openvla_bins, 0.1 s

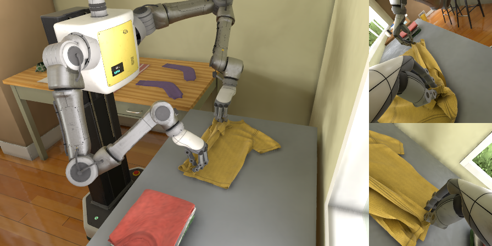R 42 148 1008, 5 85 52, 92 16 -35, 0, tips 18 45 133, 25 60 136, 7 59 135, -11 53 132. L 164 -22 1273, 5 85 53, 43 -49 76, 0, tips 18 -45 133, 25 -60 135, 7 -61 135, -11 -56 132. Base. Camera 700, -5 -85 -53

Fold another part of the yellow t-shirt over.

128 128 128 128 128 128 0 128 128 128 128 128 128 128 128 128 128 128 128 128 128 128 128 128 128 0 128 128 128 128 128 128 128 128 128 128 128 128 128 128 128
